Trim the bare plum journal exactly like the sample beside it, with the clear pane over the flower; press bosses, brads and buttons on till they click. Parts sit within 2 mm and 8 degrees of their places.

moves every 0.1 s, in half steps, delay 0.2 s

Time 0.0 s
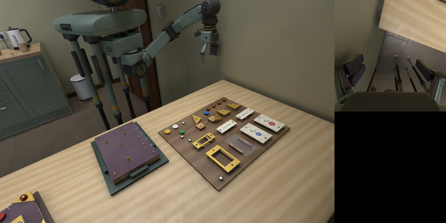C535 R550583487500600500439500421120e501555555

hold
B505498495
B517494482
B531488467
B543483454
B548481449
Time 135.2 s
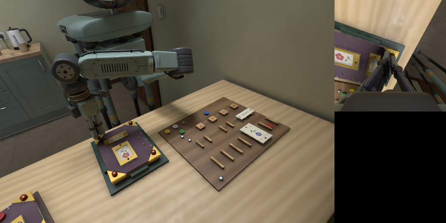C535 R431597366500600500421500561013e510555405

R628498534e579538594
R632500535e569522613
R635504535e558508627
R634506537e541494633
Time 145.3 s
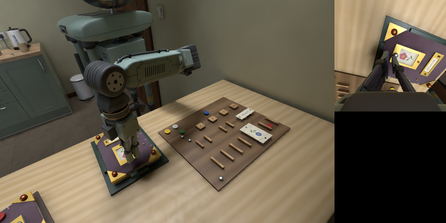C535 R471596334500600500421500561019e515555411

R638508469e516516512
R642514467e511518505
R639516467e506520494
R628516470e498518484
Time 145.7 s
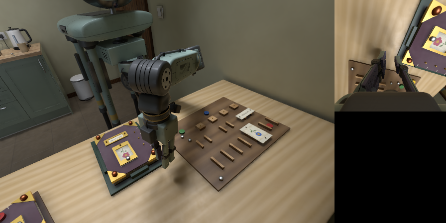C535 R496597329499600500421499561022e518559413

R611518473e493516482
R589518480
R562516484
R534512491
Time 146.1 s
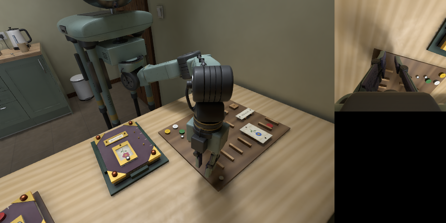C535 R522600323499600501421499561022e517562409

R513506495
hold
hold
hold
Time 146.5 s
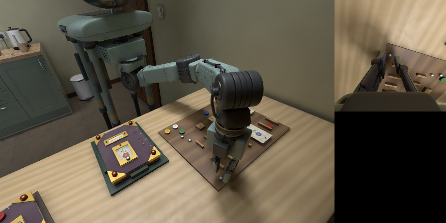C535 R528602321500600500421499561022e516564408

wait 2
R500510500
R500520500
R501526499
R501528499
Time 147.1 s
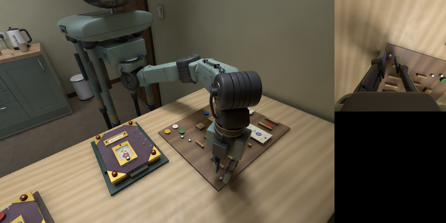C535 R528604321500600500421500561022e517565408

R500524500
R500516500
hold
R500502500
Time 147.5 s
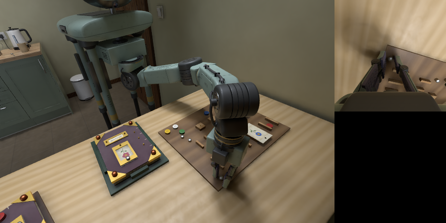C535 R528609321500600500421500561022e518567409

R500502500500500500478
hold
hold
hold
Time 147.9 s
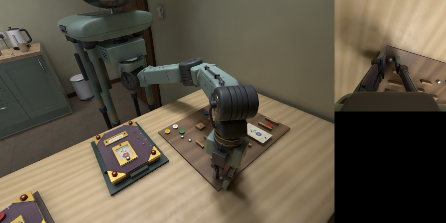C535 R529609321500600500421500561021e518567409

hold
hold
hold
hold
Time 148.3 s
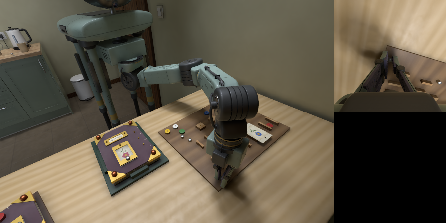C535 R529609321500600500421500561010e518567409

hold
hold
R499490501
R494478503
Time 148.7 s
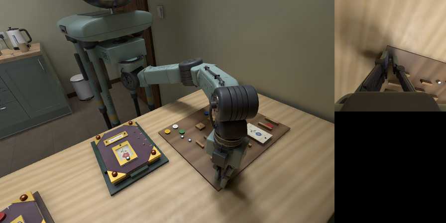C535 R529609321500600500421500561010e518567409

R478462509e496472510
R452454518
R417450532
R388456542
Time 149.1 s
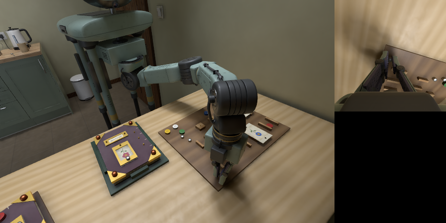C535 R525604323500600500421500561009e518563411

R375470549e509474531
R368482551e503474525
R364492553e499480516
R365498551e496486504
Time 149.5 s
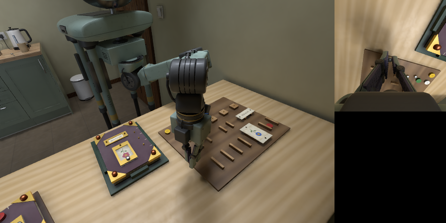C535 R501596332501600499421501561009e520557418

R364500553e490484496
R364500553e483480486
R374500548e478480482
R388502542
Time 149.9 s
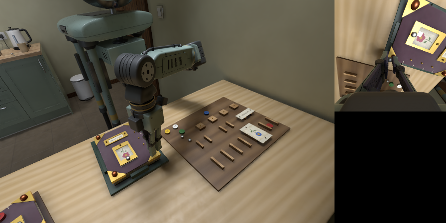C535 R469595344501600499421501561009e518553418

R413502530e481504471
R441502521e489520468
R466502512e495520476
R485502505
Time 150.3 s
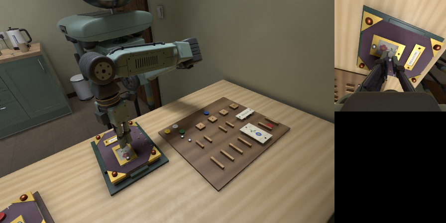C535 R452596351501600500421501561009e514553412

hold
hold
hold
hold
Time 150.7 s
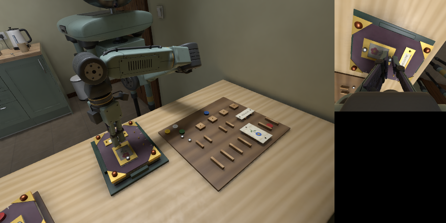C535 R449596352500600500421500561009e514554411

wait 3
R501504501
R503508503
R502510504
R502512504
R501512501
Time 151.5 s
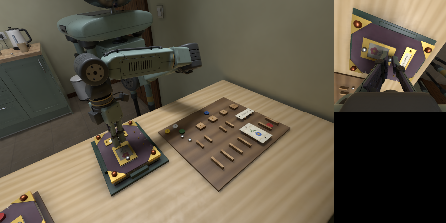C535 R449597353500600500421500561009e515554412

R501512501
R500510500
R500506500
hold
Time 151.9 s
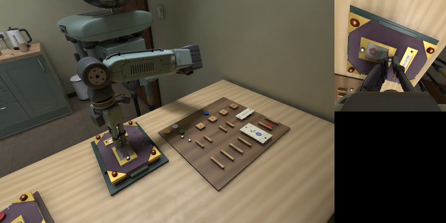C535 R449599353500600500421500561009e516556412

R500502500
hold
hold
R500500500500500500510
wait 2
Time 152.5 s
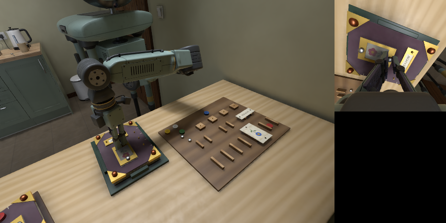C535 R449600353500600500421500561010e516556412

hold
hold
hold
R500496500
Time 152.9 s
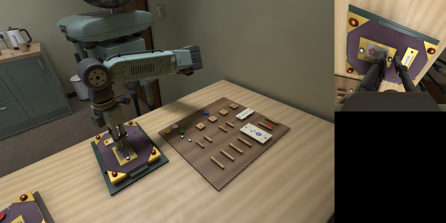C535 R449600353500600500421500561020e516556412

R500490500
R500488500
R500490500500500500480
R503494497
R504498496
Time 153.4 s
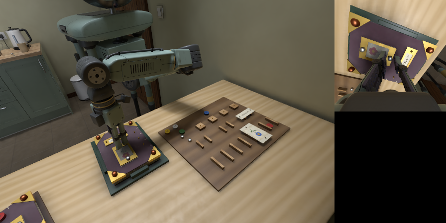C535 R449598353500600500421500561019e515555412

hold
R501502499
R500508500
R500516500
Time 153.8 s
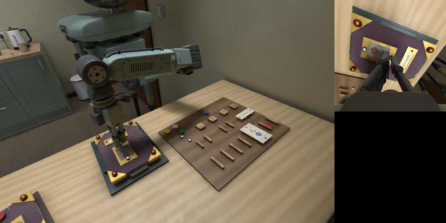C535 R450598352500600500421500561000e515555412

R500520500
R500526500
R500530500e501504501
R500532500e501506501
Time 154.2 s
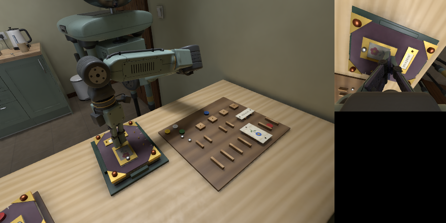C535 R450599352500600499421500561000e516556411

R501534499
hold
hold
R500516500
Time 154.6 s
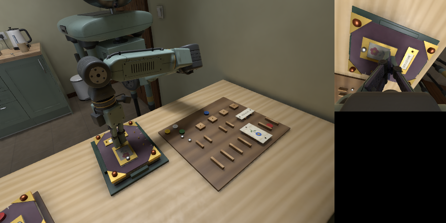C535 R450599352500600499421500561000e516556412

R500502500
R500496500501502499500
R506492500500504500522
R523488502500516500500
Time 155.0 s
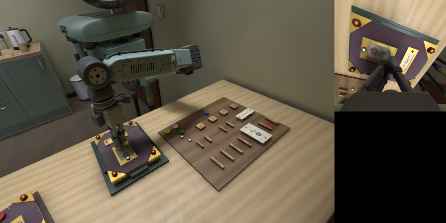C535 R450599352500600500421500562000e515556412

R545486507500532500500
R578488511500558500500e538528536
R604494513500576500500e545522557
R619502517500588500500e545518571
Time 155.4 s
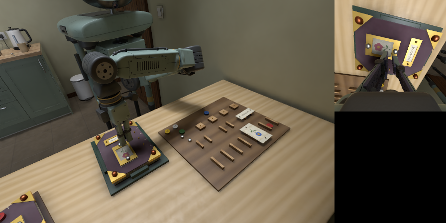C535 R462596354500600500444500583022e520559416

R623508518500594500500e540508580
R626512518500596500500e533500581
R625516517499594499500e529506574
R614518517499586499500e520506563
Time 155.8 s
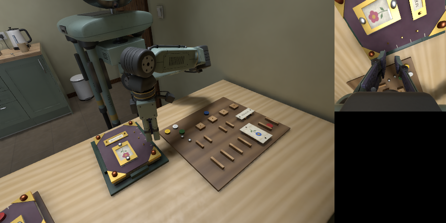C535 R485597357499600500500500600022e529561432

R602518515501578499500e515510551
R578516511501560499500e509504537
R551514507500542500500e503494528
R527510504499524499500e500492517
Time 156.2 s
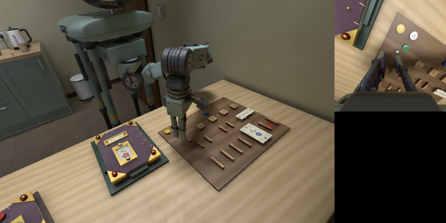C535 R507601361499600500553500585022e532563444

R513508501
R503504500
hold
hold
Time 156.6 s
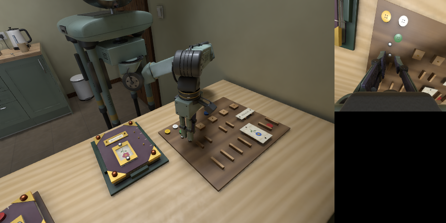C535 R511602361500600500561500579022e533563446

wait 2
R500510500
R499518499
R499526499
R499528499
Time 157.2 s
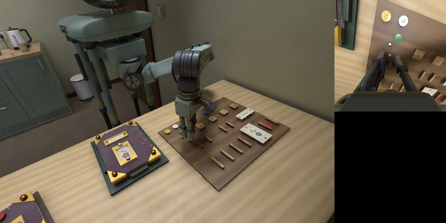C535 R510604361500600500561500579022e533564446

R500524500
R500516500
hold
R500502500
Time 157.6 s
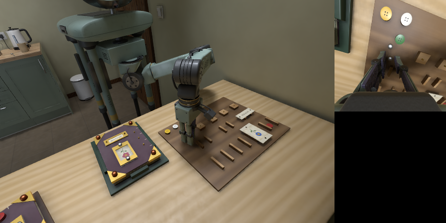C535 R510609361500600500561500579022e534566446

R500500500500500500478
hold
hold
hold
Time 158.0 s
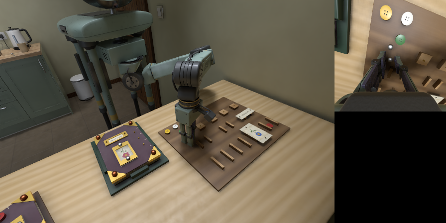C535 R510609361500600500561500579019e534567446

hold
hold
hold
hold
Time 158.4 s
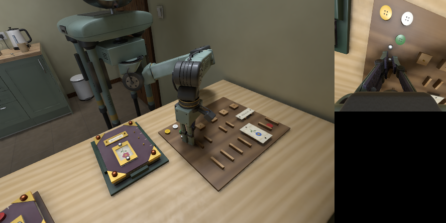C535 R510609361500600500561500579010e534567446

hold
hold
R500490500
R496478502e494480500
R477464501
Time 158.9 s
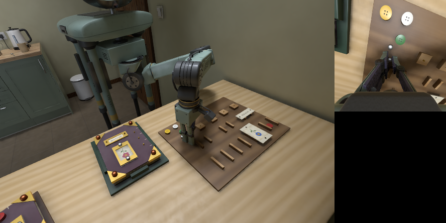C535 R510609361500600500561500579009e534566446

R455454498
R421452496
R392456497e478462462
R380470498e474460455
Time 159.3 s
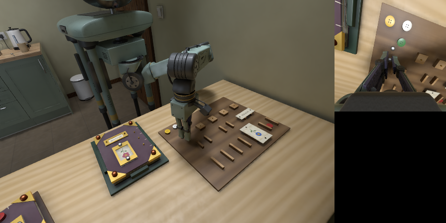C535 R503601361500600500561500579009e531560443

R373482497e471466450
R373494497e469472446
R370498497e463474437
R373500497e464496422
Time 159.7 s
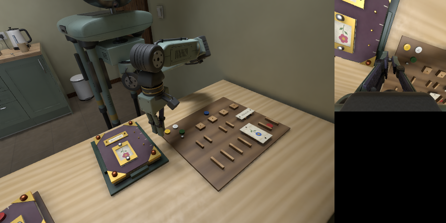C535 R478595360501600500561500579009e525553432

R373502497e460506415
R382502496e454502420
R397502498e456514425
R424504499e466518440
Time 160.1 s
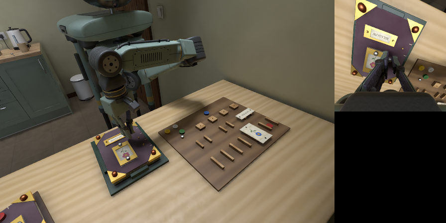C535 R447595359501600500561500579009e516551415

R446506498e474508461
R472502498e484498482
R487500499
hold
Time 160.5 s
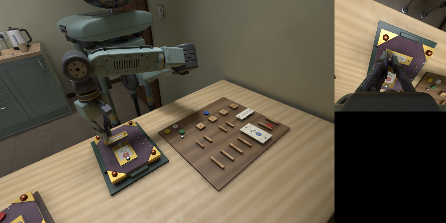C535 R435596359500600500561500579009e510553406

R500502500
hold
hold
hold
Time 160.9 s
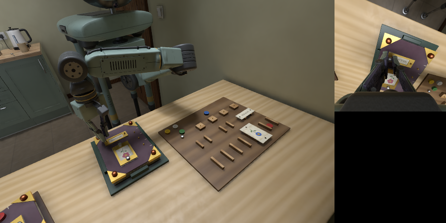C535 R434596359500600500561500579009e510553406

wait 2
R501502499
R503506497
R504512496
R504514496
R503512497
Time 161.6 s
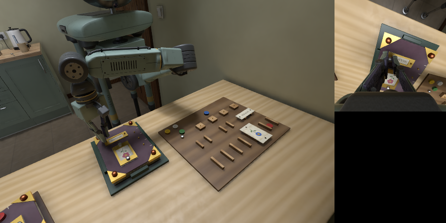C535 R435597359500600500561500579009e510554406

R500510500
R500510500
R500508500
hold
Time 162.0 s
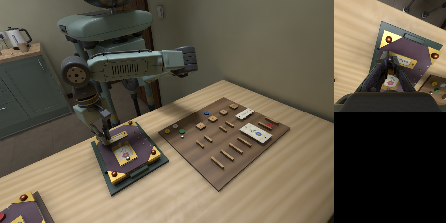C535 R435600358500600500561500579009e511555406

hold
hold
R500500500500500500510
hold
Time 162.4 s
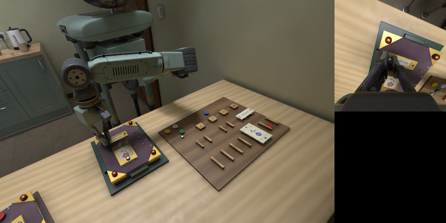C535 R435600358500600500561500579009e511556405

hold
hold
hold
hold
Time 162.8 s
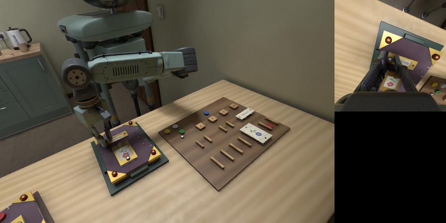C535 R435600358500600500561500579020e511556405

R500494500
R500490500
R500488500
R500490500500500500480
R497496497
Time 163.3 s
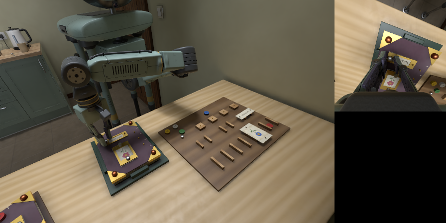C535 R435599358500600500561500579020e510555406

R496500496
hold
hold
R501508499e500496503
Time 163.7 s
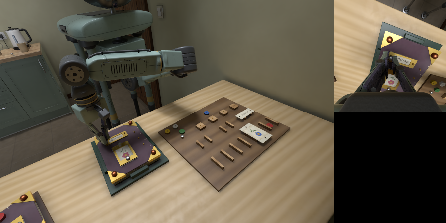C535 R435598358500600500561500579000e510555405

R501516499
R500520500
R500526500
R500528500
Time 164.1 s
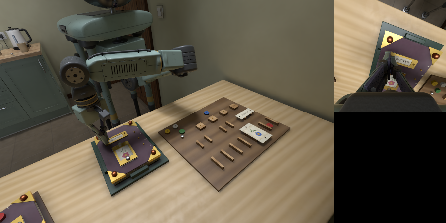C535 R435599358500600499561501579000e510554405

R500532500
hold
hold
R500516500
R500502500
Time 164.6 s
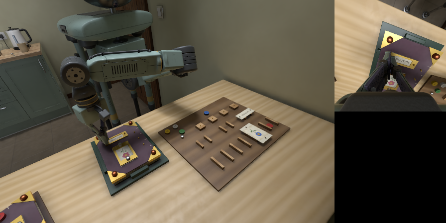C535 R435599358500600499561501579000e510555405

R500496500
R506490500500498500522
R526484502500482500500e512486522
R551484505500462500500e526480545
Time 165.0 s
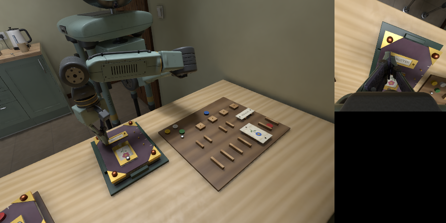C535 R435598358500600500561500579000e510555405

R587488511500438500500e543480571
R616492514500416500500e553484595
R636500517500402500500e560514593
R639506517500398500500e554522591
